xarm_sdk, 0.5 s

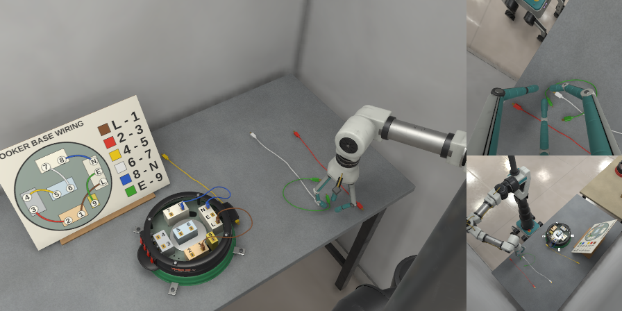R 411 -415 55, 0 1 -100, 100 10 0, 28, tips 0 -21 200, 18 10 200, -18 10 199. Base. Camera -43 218 1127, 54 -34 -77, -52 -85 1
arm.set_servo_cartesian([410.9, -415.4, 54.6, 179.9, -0.4, 95.5])
arm.set_gripper_position(136)
arm.move_thumb(0.0, -20.8, 199.8)
arm.move_index(17.5, 10.2, 199.5)
arm.move_middle(-17.5, 10.2, 199.3)
base.move(0.0, 0.0, 0.0)

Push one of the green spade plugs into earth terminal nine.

arm.set_servo_cartesian([452.4, -449.7, 38.0, 180.1, 0.0, 95.6])
arm.set_gripper_position(135)
arm.move_thumb(0.0, -20.3, 199.7)
arm.move_index(17.7, 10.2, 199.5)
arm.move_middle(-17.7, 10.2, 199.2)
base.move(0.1, 0.1, 0.0)
